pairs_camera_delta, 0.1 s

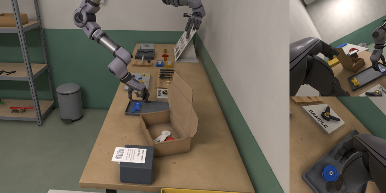R -38 16 1335, 0 90 44, 99 -7 13, 52, tips 15 13 125, 23 80 126, 5 80 126, -11 40 66, -27 37 60. L 257 -378 1476, -33 94 -7, 14 12 98, 96, tips 15 12 123, 26 -105 124, 5 -106 125, -11 -40 66, -27 -38 60. Base. Camera 1468, 0 -90 -44

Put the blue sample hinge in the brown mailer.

R: position x=+0 y=+9 z=+4 rotation rx=+0.0 ry=-0.4 rz=-0.2 grip=-2 thumb thumb_x=+0 thumb_y=+2 thumb_z=+0 index index_x=+0 index_y=-2 index_z=+0 middle middle_x=+0 middle_y=-2 middle_z=+0 ring ring_x=+0 ring_y=+0 ring_z=+0 little little_x=+0 little_y=+1 little_z=-1 | L: position x=+0 y=+0 z=+0 rotation rx=+0.0 ry=+0.0 rz=+0.1 thumb thumb_x=+0 thumb_y=+0 thumb_z=+0 ring ring_x=+0 ring_y=+0 ring_z=+1 little little_x=+0 little_y=+0 little_z=+0 | base forward=+0 left=+0 turn_left=+0.0
